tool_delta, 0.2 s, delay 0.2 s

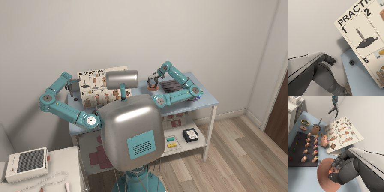R 52 1054 1616, 0 100 0, -92 0 40, 18, tips 15 30 124, 24 63 125, 6 64 125. L -619 1058 1554, 0 100 0, 51 0 -86, 96, tips 15 12 123, 24 -105 125, 6 -106 125. Base. Camera 1221, -1 58 81, 100 2 0

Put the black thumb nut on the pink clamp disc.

R499500501500500500486t500508498i500497499m500495498 L544428550499500536473t500483501i500519501m500518500 B500500500
